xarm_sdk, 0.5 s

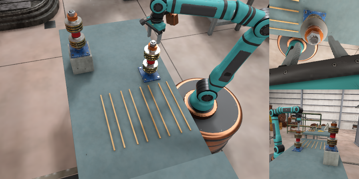R 448 -180 308, 0 0 -100, 35 -94 0, 69. Camera 890 746 1111, -22 -58 -79, -95 30 4
arm.set_servo_cartesian([448.1, -180.1, 307.7, 179.7, -0.1, 20.6])
arm.set_gripper_position(537)

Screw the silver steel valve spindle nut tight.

arm.set_servo_cartesian([448.0, -179.8, 394.1, 179.8, -0.1, 20.7])
